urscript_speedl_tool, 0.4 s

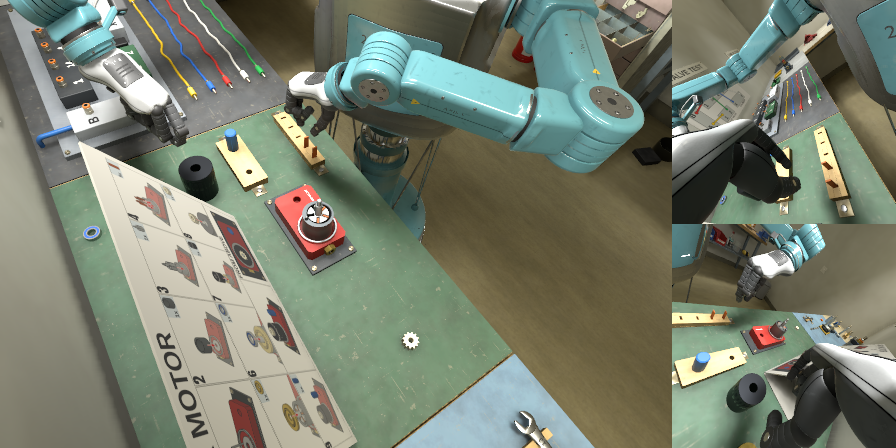R -243 479 464, 0 100 0, 83 0 -56, 31, tips 16 15 108, 16 79 109, 6 43 74. L -12 499 529, -9 99 7, 82 12 -56, 6, tips 15 -32 124, 16 -62 126, 7 -44 74. Base. Camera 621, 6 84 54, 100 -8 0

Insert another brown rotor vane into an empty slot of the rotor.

speedl(in_tool([0.000, 0.000, 0.000, 0.00, 0.00, 0.00]), a=5) # right
rq_move(171) # right
set_thumb([0.000, 0.000, 0.000]) # right
set_index([0.000, 0.000, 0.000]) # right
set_middle([0.000, 0.000, 0.000]) # right
speedl(in_tool([0.071, -0.051, 0.151, 0.01, 0.09, 0.64]), a=5) # left
rq_move(238) # left
set_thumb([0.000, 0.000, 0.000]) # left
set_index([0.000, 0.000, 0.000]) # left
set_middle([0.000, 0.000, 0.000]) # left
set_base([0.000, 0.000, 0.000])
